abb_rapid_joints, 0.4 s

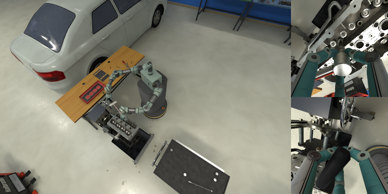R joints 96 30 -93 71 113 -92 -113, 673 -206 955, 28 5 -96, -96 -3 -28, 5, tips 0 -10 147, 9 5 147, -9 6 147. L joints 91 25 -79 67 115 -115 -9, 659 198 973, 19 4 -98, -5 100 3, 15, tips 0 21 146, 12 -5 145, -12 -5 146. Torso joints 322. Base. Camera 682 889 2515, -25 -43 -87, -78 62 -9
T_ROB_R: MoveAbsJ [95.8,30.3,-93.4,70.9,113.4,-91.6,-113.3], vmax, fine, tool0;
T_ROB_R: g_MoveTo 5.2;
T_ROB_R: Set_thumb [0.0,-10.4,146.6];
T_ROB_R: Set_index [9.0,5.3,147.0];
T_ROB_R: Set_middle [-9.2,5.9,146.8];
T_ROB_L: MoveAbsJ [91.0,25.5,-78.9,67.4,115.1,-115.2,-8.8], vmax, fine, tool0;
T_ROB_L: g_MoveTo 15.1;
T_ROB_L: Set_thumb [0.0,20.8,145.7];
T_ROB_L: Set_index [11.6,-5.0,145.2];
T_ROB_L: Set_middle [-12.1,-5.5,145.5];
Set_torso [321.6];
Set_base [0.0,0.0,0.0];

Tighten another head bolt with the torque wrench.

T_ROB_R: MoveAbsJ [94.9,30.2,-93.3,70.7,112.5,-90.8,-113.5], vmax, fine, tool0;
T_ROB_R: g_MoveTo 0.0;
T_ROB_R: Set_thumb [0.0,-3.1,143.2];
T_ROB_R: Set_index [8.1,2.2,145.0];
T_ROB_R: Set_middle [-7.6,-3.7,144.2];
T_ROB_L: MoveAbsJ [90.2,25.4,-78.8,67.3,114.0,-114.3,-9.2], vmax, fine, tool0;
T_ROB_L: g_MoveTo 26.4;
T_ROB_L: Set_thumb [1.0,-14.3,122.6];
T_ROB_L: Set_index [-18.4,19.1,115.2];
T_ROB_L: Set_middle [13.8,17.5,120.7];
Set_base [-0.2,0.0,0.0];
